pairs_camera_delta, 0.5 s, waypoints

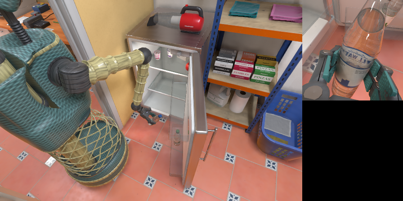R 28 183 1577, 71 59 40, -33 77 -54, 57. Camera 1541, -9 -65 -75

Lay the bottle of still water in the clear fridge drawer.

position x=+9 y=-65 z=-9 rotation rx=+8.7 ry=-15.6 rz=+11.2 grip=-6
